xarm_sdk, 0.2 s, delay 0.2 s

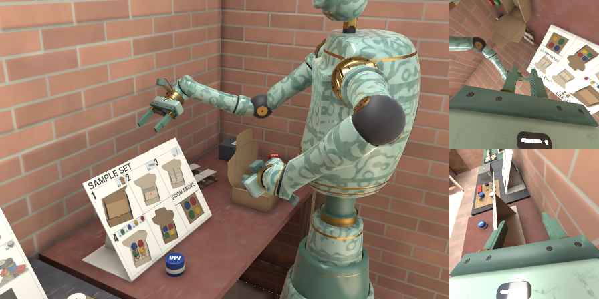R 659 -51 308, 48 74 -47, 84 -54 1, 72. L 298 232 275, 36 -86 -35, 73 50 -47, 26. Base. Camera 282 1328 784, 8 -93 -37, -100 -9 1
right.set_servo_cartesian([659.1, -50.9, 308.3, 178.2, -61.8, 58.8])
right.set_gripper_position(557)
left.set_servo_cartesian([297.8, 232.4, 274.5, -126.7, 54.1, 171.6])
left.set_gripper_position(197)
base.move(0.0, 0.0, 0.0)

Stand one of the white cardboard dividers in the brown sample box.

right.set_servo_cartesian([633.4, -140.5, 255.4, 179.2, -55.8, 58.6])
left.set_servo_cartesian([283.5, 224.1, 274.2, -118.1, 53.2, 181.2])
base.move(0.0, -0.1, 0.0)
